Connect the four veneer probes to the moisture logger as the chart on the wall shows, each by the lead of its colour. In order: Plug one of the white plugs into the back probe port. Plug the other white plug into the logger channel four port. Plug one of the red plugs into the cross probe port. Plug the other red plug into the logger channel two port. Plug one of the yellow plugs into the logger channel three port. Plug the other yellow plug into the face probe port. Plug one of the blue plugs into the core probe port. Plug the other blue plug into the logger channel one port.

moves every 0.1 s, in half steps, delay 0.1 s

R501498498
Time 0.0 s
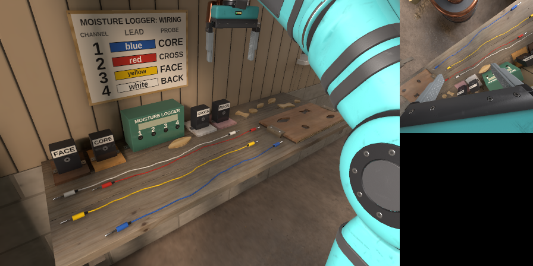C531 R522538410500600500403500475110

E497490
E489466
E480439
E475423
E477429
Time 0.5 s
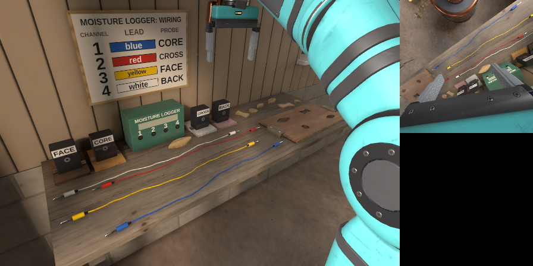C531 R522538410500600500403500475110

hold
hold
hold
hold
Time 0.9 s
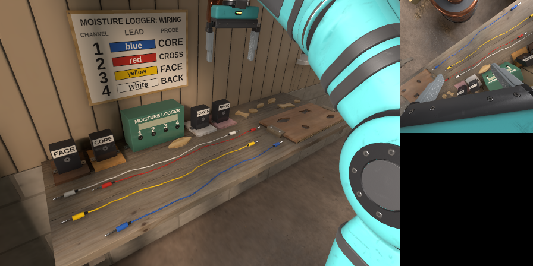C531 R522538410500600500403500475110

hold
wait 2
R512502476506496502500
R527506451512490503500
R546512419519484505500
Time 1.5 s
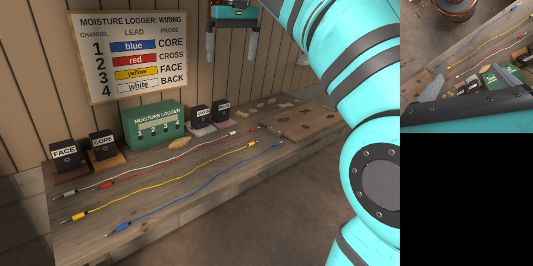C531 R522538410500600500403500475110

R560516396525480509500
R567520387526478510500
R571522380528478511500
R572524379528478510500
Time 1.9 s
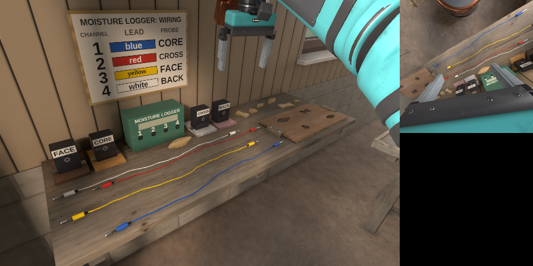C531 R530540396496599511406500466110

R570524377530476512500
R570524378529476513500
R570522378527476513500
R566520385525478513500
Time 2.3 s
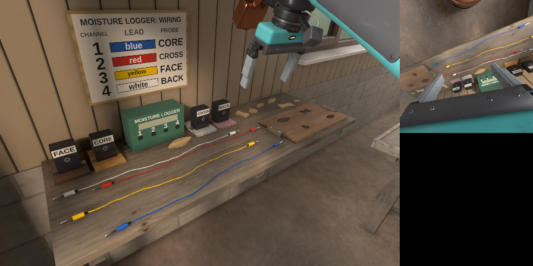C531 R541544378487596524411500454110

R560520392523480513500
R553518404521482512500
R549516412519484512500
R542514427515486510500
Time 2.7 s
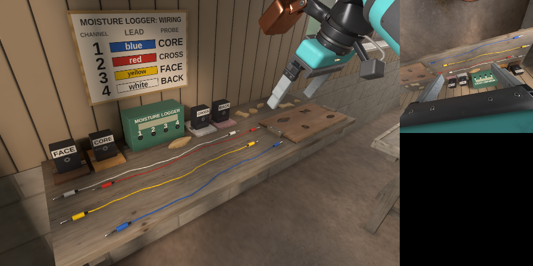C531 R551548361477591535417500444110

R536510442510490507500
R524506461506494505500
R516504479
hold
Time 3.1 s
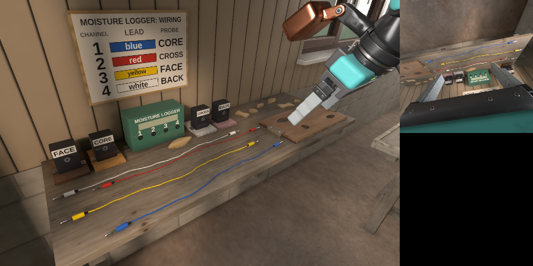C531 R556549351470587539421500439110

hold
hold
hold
R501498498
hold
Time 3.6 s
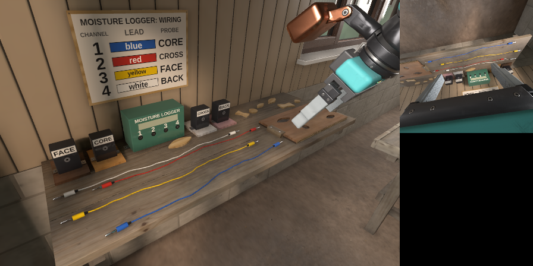C531 R557550350469587540421500439110

hold
R504496498
hold
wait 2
R498512526500508500495
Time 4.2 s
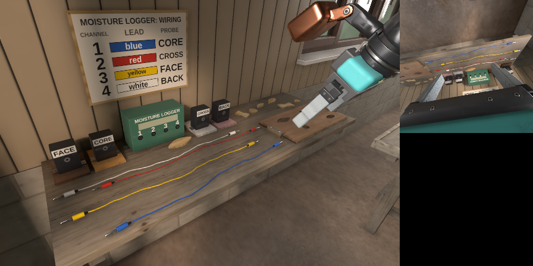C531 R557549350469587540421500439110

R494526554500518500488
R490546588500530500500
R486558611500538500493
R485564627502544501500
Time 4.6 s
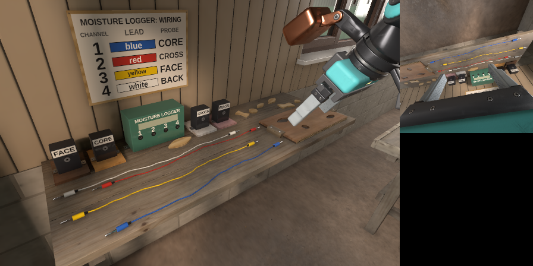C531 R556553356472587541417500444098

R482568636502546501493
R481568637502548501500
R480568638503548499493
R482568636503548499500
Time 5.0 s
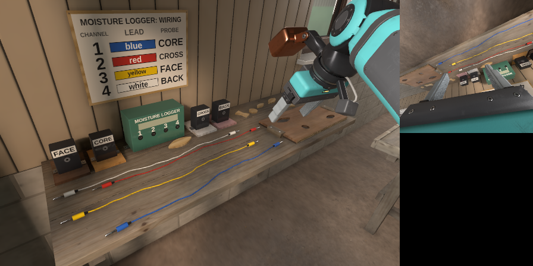C531 R554563375482587546406499465084

R480568636502548499493
R481568637502548500500
R482568637502548500493
R480570637502548500500
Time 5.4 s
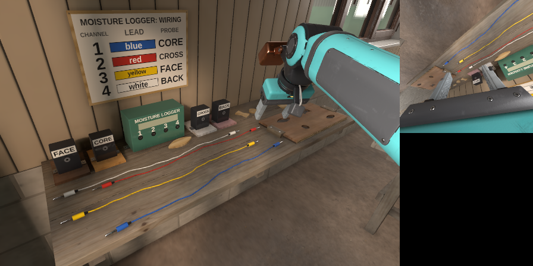C531 R551573396495587549400500490070

R481570635502548500492
R482570635502548500500
R482568634502548500493
R481568633502548500500
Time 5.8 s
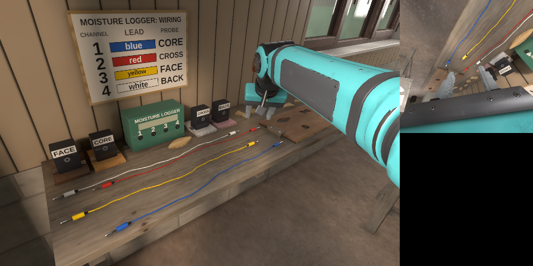C531 R549584417508587549401500516055

R481568633502548500493
R481568633502546499500
R482568632502546499494
R483570630502546499500
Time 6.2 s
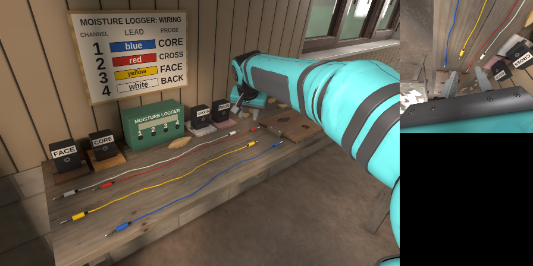C531 R546595438520587545408500540041

R483574628502548499496
R483582624502548499500
R484590615500548500500
R485592598500544500500
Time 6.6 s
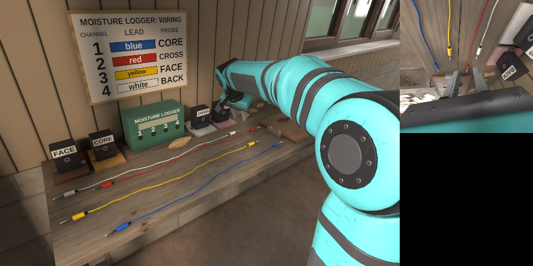C531 R543606458530587539421500562031

R489586577500538500500
R493568555501530499500
R495550536501520499500
R498530519
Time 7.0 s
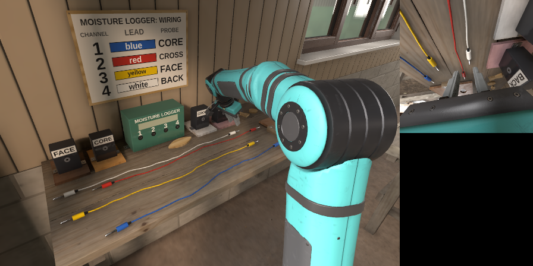C531 R541620472538587532437500577031

R498514509500506500500
hold
hold
hold
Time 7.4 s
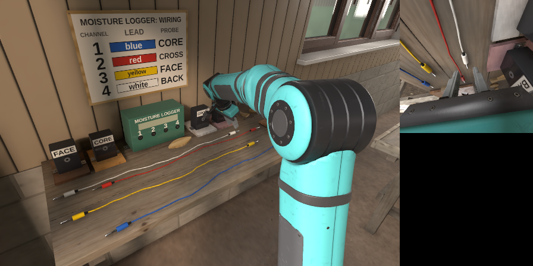C531 R541624474540587530441500581031

hold
R498516499500504500500
R498534499500506500500
R497550500500508500500
R498554499500508500500
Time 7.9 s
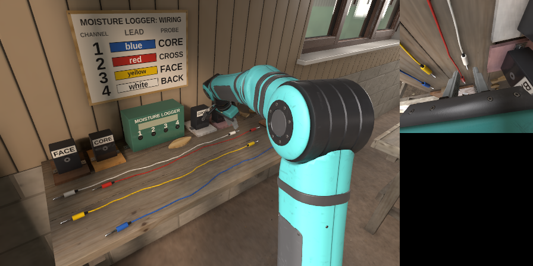C531 R541626474540587529442500581031

R500546497
R499534497
R499520497
hold
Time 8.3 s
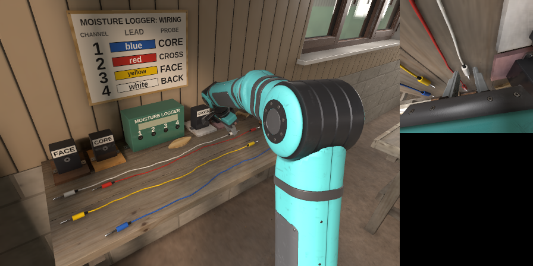C531 R541634475541587527445500583031

hold
R500500500500500500469
hold
hold
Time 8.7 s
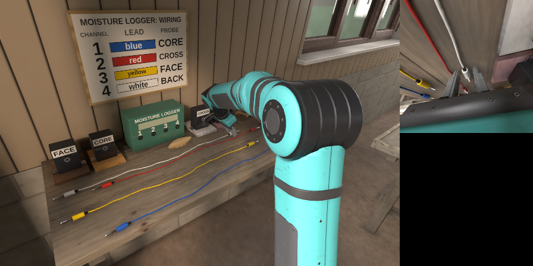C531 R541635474541587527445500583026

hold
hold
hold
R504484498501490498500
R507470497501478498500
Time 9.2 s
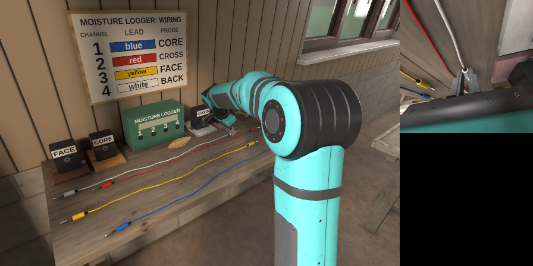C531 R540635475542587527445500583012

R511448498501466498500
R515434496500456500500
R517428498502452501500
R518430497501448501500
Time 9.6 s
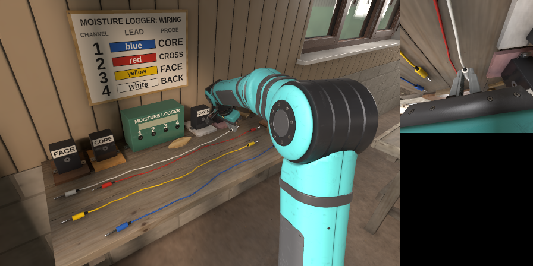C531 R542628475537587534431501573012

R520438497501448501500
R523448496502446499500
R528460497502446499500
R528470496502446499500
